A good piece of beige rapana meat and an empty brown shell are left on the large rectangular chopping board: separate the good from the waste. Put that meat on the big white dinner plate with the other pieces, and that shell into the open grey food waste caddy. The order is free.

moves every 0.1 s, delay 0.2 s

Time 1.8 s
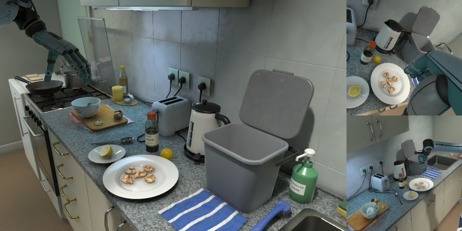C522 R411557466500600500600500501114t518487647i525624648m505625649r485625645l467623622e376535358

hold
R501504507t500503501i500496501m500496500r500496500l500497501
R502510517500499500500t500505501i500495501m500495500r500495500l500497502
R503518532501495499500i500495500m500495500r500495500
R504525544501491499500i500499500m500499500r500496500l500498501
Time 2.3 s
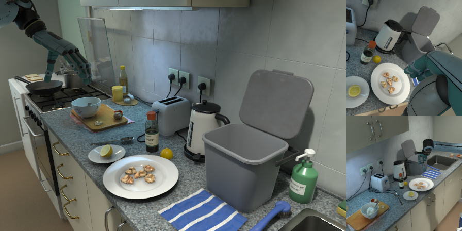C522 R411557466500600500600500501114t518488647i525623649m505624649r485624645l467622623e376535359

R505530552502487498500t500505501i500498500m500498500r500498500
R506533557502484498500t500502500i500499500l500501499
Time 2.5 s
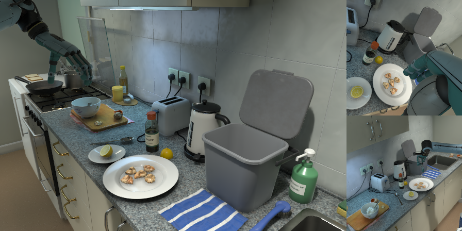C522 R412560471500600500600500503109t518492648i525618649m505620649r485620645l466620624e376535362

R506534559503482498500t500503500m500499500l500500501
R506534560503481498500t500506501i500497501m500498500
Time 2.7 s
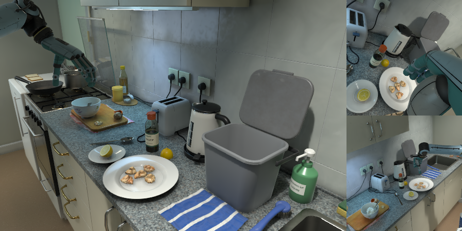C522 R412564479501600501600499509108t518493648i525618649m505619649r485618645l467618625e376536366

R506535561504481498500t500499500i500501500m500499500l501498501
R507535561504481498500i500501500
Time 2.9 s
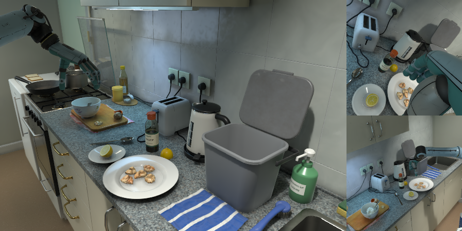C522 R413570488502600502598498519104t518495648i525617649m505618649r485618645l466620624e377538371

R507535561504482498500t500496499l500501500
R507534562504482497500
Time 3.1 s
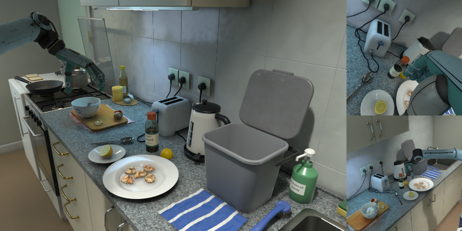C522 R414575498503600503596497529101t518498649i525616650m505617649r485618645l467617626e377539377

R506534562504481497500
R506534562504481497500
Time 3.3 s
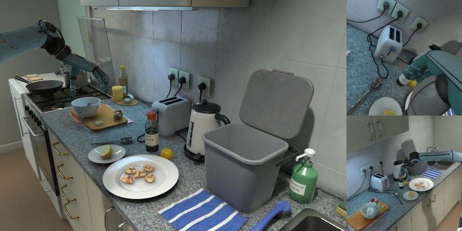C522 R415581508503600505592495539105t518495648i525617650m505617649r485618645l468616626e378541382

R507534562504481498500
R507533562504481498500
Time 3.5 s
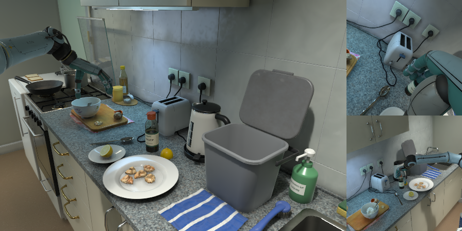C522 R416586518504600507588493548105t518494648i525617650m505617649r485618645l467618625e379544388

R508533562504481498500
R507533562504481498500
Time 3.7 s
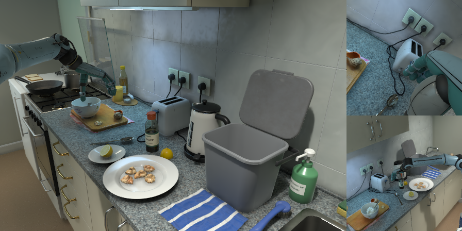C522 R417591528505600508582491557105t518494648i525617650m505617649r485618645l467618625e381547394

R507532562504481498500
R507532563504481498500
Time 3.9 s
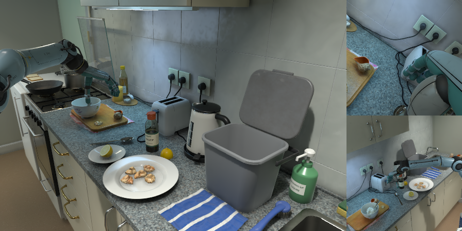C522 R418597538505599510575490565105t518494648i525617650m505617649r485618645l467618625e382551401

R507532562504482498500
R507532560504483498500
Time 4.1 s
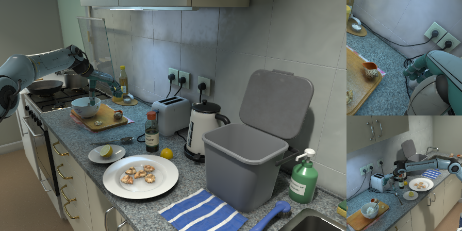C522 R419602548504599512568488572105t518494648i525617650m505617649r485618645l467618625e384556408

R507532555504486498500
R507530549503490499500
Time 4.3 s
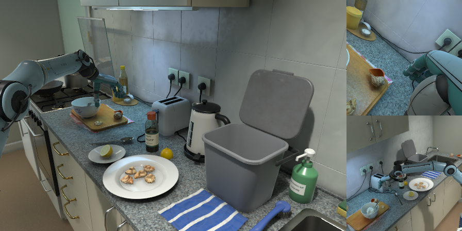C522 R420607558504599514560486579105t518494648i525617650m505617649r485618645l467618625e386561416

R506528540
R504525532
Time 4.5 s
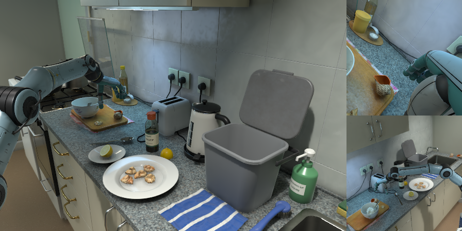C522 R421612567504599516553485584105t518494648i525617650m505617649r485618645l467618625e389568423

R503520521
R501512512
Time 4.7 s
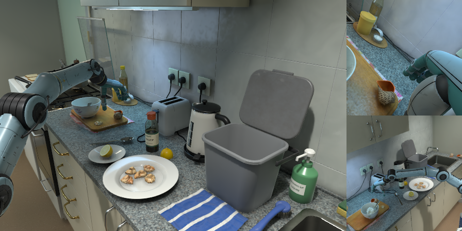C522 R422617574504599517549484586105t518494648i525617650m505617649r485618645l467618625e390575430

hold
hold
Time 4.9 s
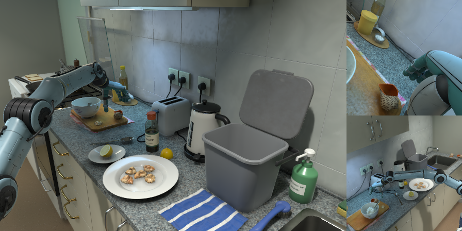C522 R422621579504599517549484586105t518494648i525617650m505617649r485618645l467618625e391580434

hold
hold
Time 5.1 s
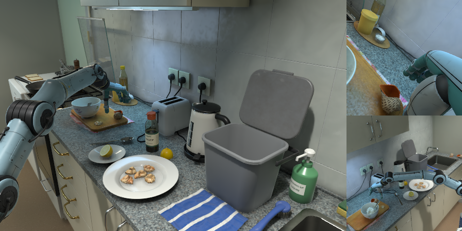C522 R422622580503598517549483586105t518494648i525617650m505617649r485618645l467618625e391581435

R502511506t500502500i500499500m500498500r500498500l500502499
R503523512t500505500i500496500m500495500r500495500l500499500
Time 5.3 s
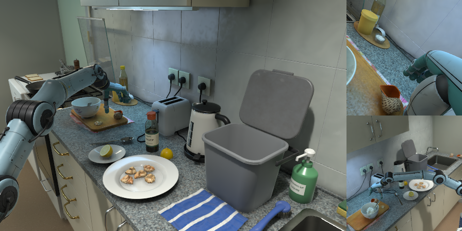C522 R422622580504598517549483586105t518494648i525617650m505617649r485618645l467618625e391581435

R504534516t500505500m500495500r500495500l500499500
R503537515t500505500i500497500m500495500r500495500l500501500
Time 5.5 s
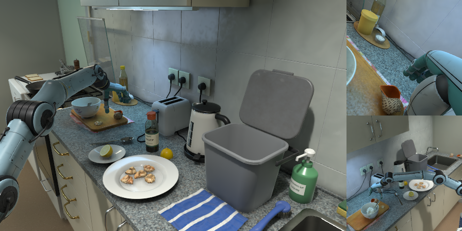C522 R423623581504598518549483586103t518495648i525616650m505616649r485617645l467619625e391581435

R502532511t500505500i500497500m500495500r500495500l500501500
R501527507t500505500i500497500m500495500r500495500l500497502
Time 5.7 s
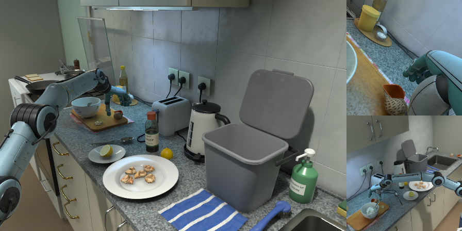C522 R423629583503598517549483586096t518499648i525613650m505613649r485613645l467617625e392585438

R500517503t500504500i500497500m500495500r500495500l500499501
R500509501t500504500i500497500m500495500r500495500l500497501
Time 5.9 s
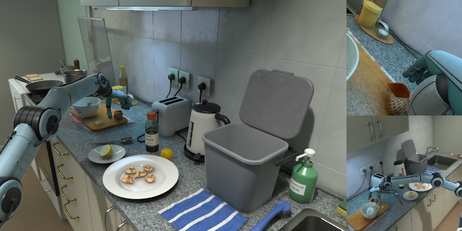C522 R424634585504598517549483586090t518502648i525612650m505609649r485610645l467619625e392588440

Rt500504500i500497500m500495500r500495500l500496502
R500500500t500504500i500497500m500495500r500495500l500495502
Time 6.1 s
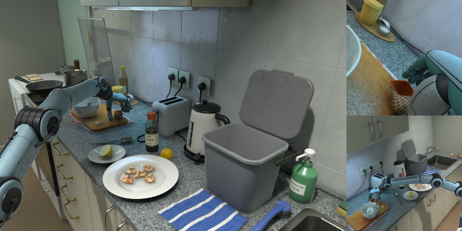C522 R424637586504598517549483586085t518505648i525610650m505606649r485607645l467616626e392589440

Rt500504500i500497500m500495500r500495500l500495502
Rt500504500i500497500m500495500r500495500l500497501
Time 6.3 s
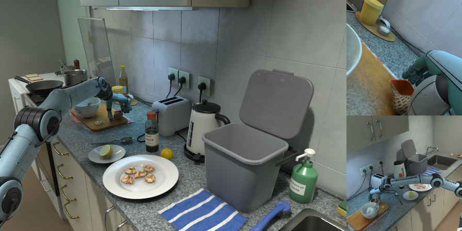C522 R424638586504598517549483586080t518507648i525608650m505603649r485604645l467612628e392589440

Rt500504500i500497500m500495500r500495500l500496501
Rt500504500i500497500m500495500r500495500l500495501
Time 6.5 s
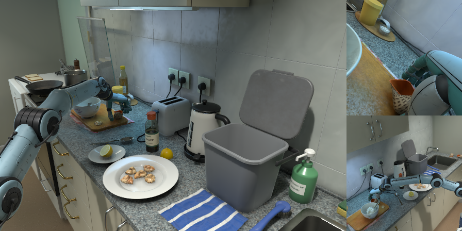C522 R424638586504598518549483586075t518510648i525606650m505600649r485600645l467609629e392589440

Rt500504500i500496500m500495500r500495500l500497500
Rt500504500m500495500r500495500l499501499
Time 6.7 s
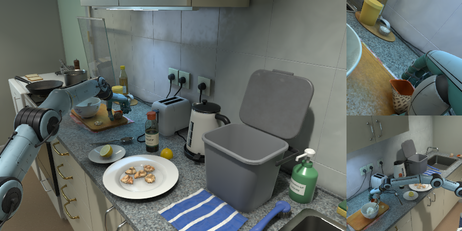C522 R424638586504598518549483586070t518512648i525604650m505597649r485597645l468604631e392589440

Rt500504500i500496500m500495500r500495500l499503498
Rt500504500i500496500m500495500r500495500l499504498
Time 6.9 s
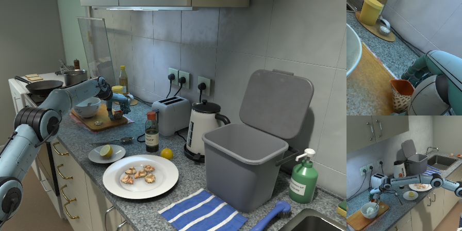C522 R424638586504598518549483586067t518514648i525602650m505594649r485595645l468600632e392589440

Rt500504500i500496500m500495500r500495500l499504498
Rt500504500i500496500m500495500r500495500l499507498
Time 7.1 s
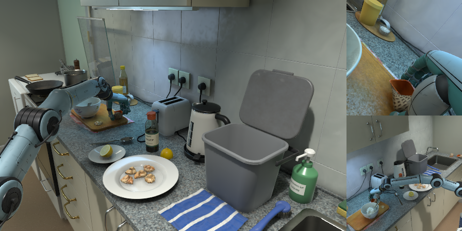C522 R424638586504598518549483586060t518517648i525599650m505590649r485591645l468599632e392589440

Rt500499500i500495500m500501500r500495500l499509498
Ri500495500m500501500r500495500
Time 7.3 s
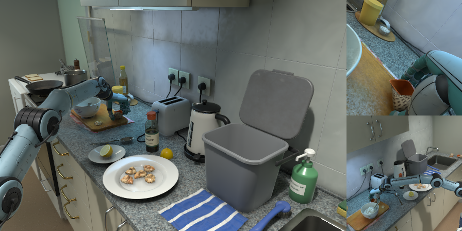C522 R424638586504598518549483586057t518518648i525597650m505588649r485588645l469598632e392589440

Ri500495500r500495500
Ri500494500r500495500
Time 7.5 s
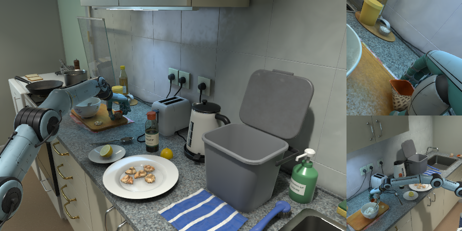C522 R424638586504598518549483586057t518517648i525594650m505589650r485585645l468605630e392589440

Ri500494500r500495500
Rt500503500i500499500m500499500r500503500l500499500
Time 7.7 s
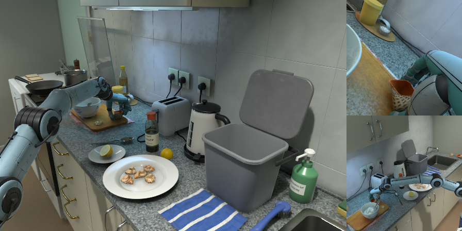C522 R424638586504598518549483586056t518517648i525592650m505589650r485582645l467607630e392589440

Rt500508499i500499499m500498499
R500499500t500511499i500497499m500497499
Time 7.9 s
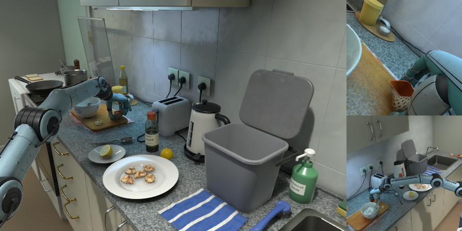C522 R424638586504598518549483586055t518516648i525588650m505589650r485578645l467607630e392589440

R499495498i500495499l500499500
R498489496i500494499m500497499
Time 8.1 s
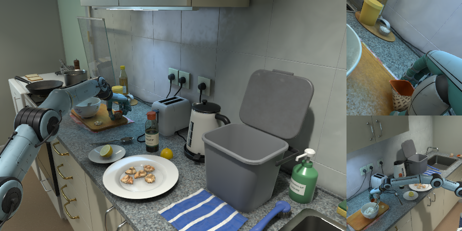C522 R424638586504598517549483586053t518518648i525590649m505588649r485583645l467606630e392589440

R496480493t501508499r500499500l500499500
R495474491l500499500
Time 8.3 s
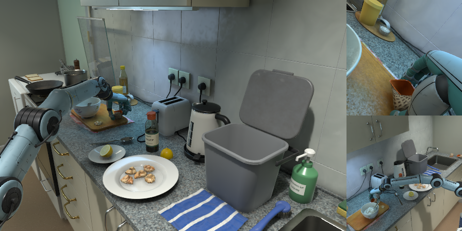C522 R424637586503598517549483586052t518519648i525590649m505588649r485583645l467605630e392589440

R494470490m500497500
R494471490
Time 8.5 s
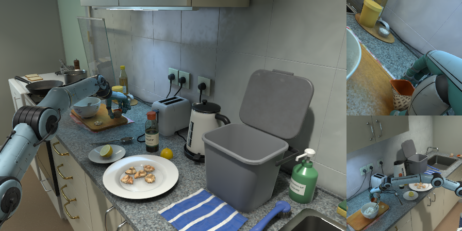C522 R423634585504598518549483586052t518519648i525589649m505588649r485583645l467605630e392588439

R496478492
hold
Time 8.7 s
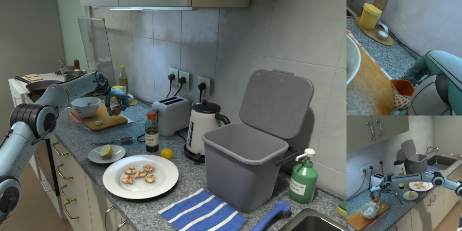C522 R422629583504598518549483586052t518519648i525589649m505588649r485583645l467604630e391585438

hold
hold
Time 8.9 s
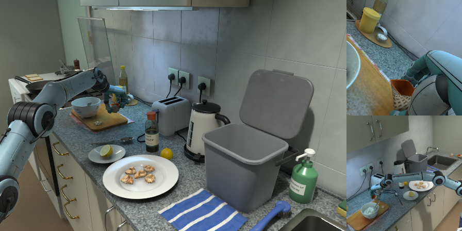C522 R421626582504598518549483586052t518519648i525589649m505588649r485582645l467604630e391583436

hold
hold
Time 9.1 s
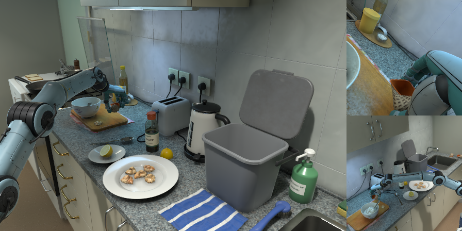C522 R421625582504598518549483586052t518519648i525589649m505588649r485582645l467604630e391583436

R505491491
R510481481
R518469468500502500500
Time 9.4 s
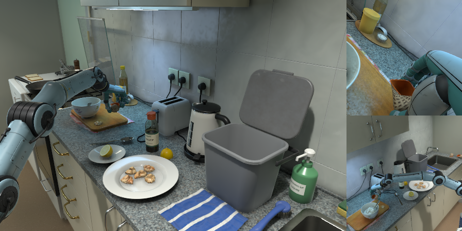C522 R421625582504598518549483586052t518519648i525589649m505588649r485582645l467604630e391583436

R523462460499504501500
R527459454498507502500
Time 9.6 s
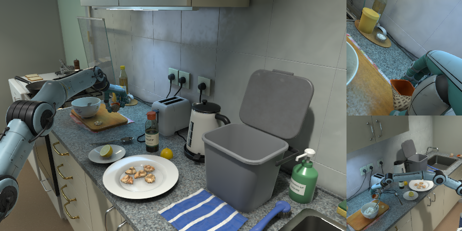C522 R423623579504598517549483586052t518519648i525589649m505588649r485582645l467604630e391580434

R530457451498509502500
R532458449497510502500
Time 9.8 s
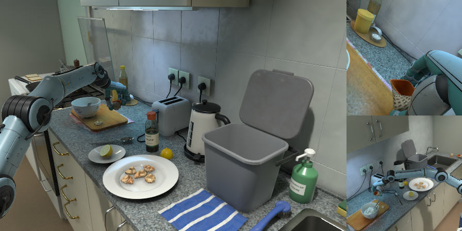C522 R425619575504598518550483585052t518519648i525589649m505588649r485582645l467604630e392575429

R533460448497510502500
R536462447497511502500
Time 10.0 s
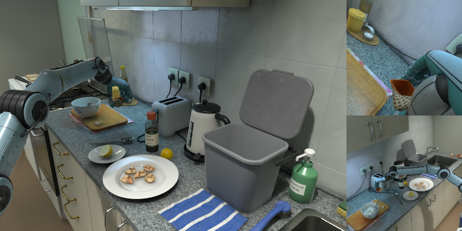C522 R431611566503599516554485583052t518519648i525589649m505588649r485582645l467604630e393569423

R537464447497511503500
R539466447497511503500
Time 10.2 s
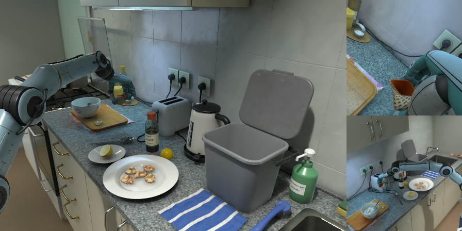C522 R436605558503599515559486580052t518519648i525589649m505588649r485582645l467604630e394564417

R540468446496511503500
R542470446496511502500
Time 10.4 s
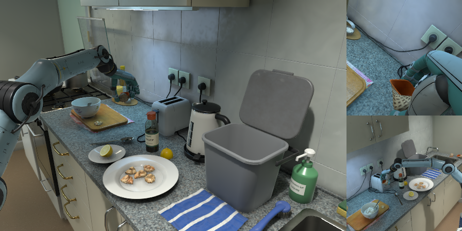C522 R442599549502599514564488576052t518519648i525589649m505588649r485582645l467604630e395560412

R543473446497510502500
R544475446497510502500
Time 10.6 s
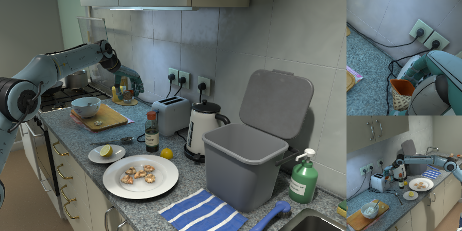C522 R448594541501599512569491572052t518519648i525589649m505588649r485582645l467604630e397556407

R546479446497511502500
R547481446497511502500
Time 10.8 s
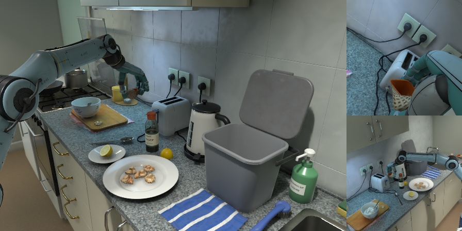C522 R455589532500599510573493568052t518519648i525589649m505588649r485582645l467604630e398554402

R548484446497511502500
R549487446497511503500
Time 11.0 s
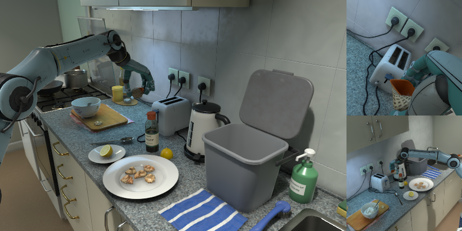C522 R463586523500600509577495564052t518519648i525589649m505588649r485582645l467604630e400551397

R550490447497511503500
R551492447497510502500
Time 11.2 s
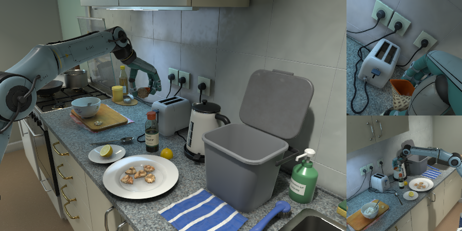C522 R471583515499600508581496559052t518519648i525589649m505588649r485582645l467604630e402550394

R552495448497510502500
R553497449496510502500
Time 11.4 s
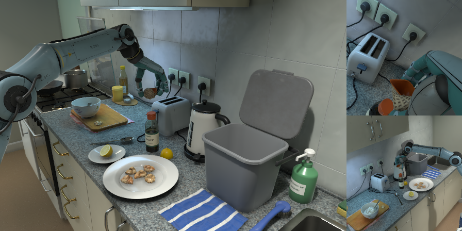C522 R478581506497600507584499554052t518519648i525589649m505588649r485582645l467604630e404549390

R554499449497511502500
R554501449497511502500
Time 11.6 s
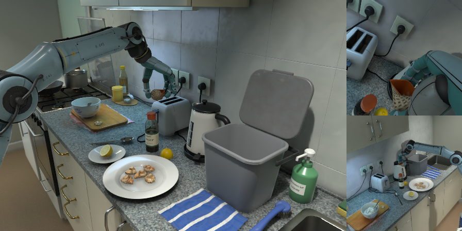C522 R487580498496600505587501549052t518519648i525589649m505588649r485582645l467604630e406548388

R554503450497511502500
R554504450497511502500
